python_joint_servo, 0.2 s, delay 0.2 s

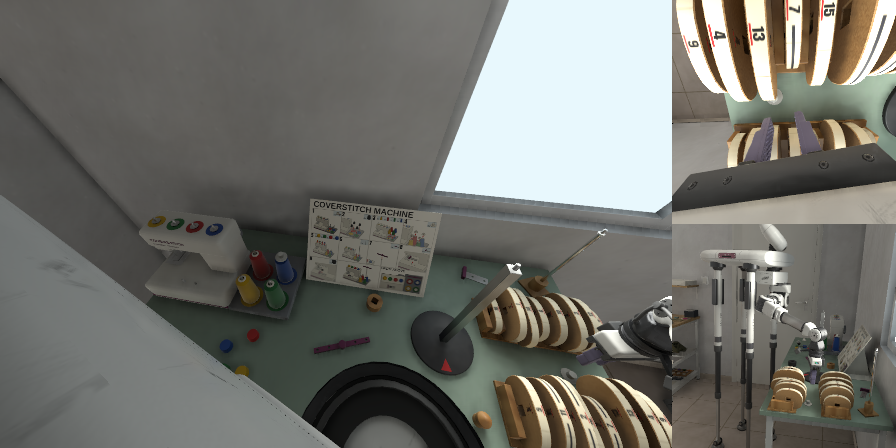R joints 80 92 -107 72 -83 77 142, 667 -441 857, -5 -1 -100, -49 87 1, 30. Torso joints 686. Base. Head 29 46. Camera 241 39 1479, 61 33 -72, 48 -88 0
arm.servo_j([1.388, 1.610, -1.867, 1.251, -1.457, 1.346, 2.471])
arm.gripper.move(0.030)
torso.move(0.686)
base.move(0.000, 0.000, 0.000)
head.move(0.499, 0.798)

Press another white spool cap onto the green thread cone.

arm.servo_j([1.373, 1.588, -1.875, 1.173, -1.452, 1.340, 2.513])
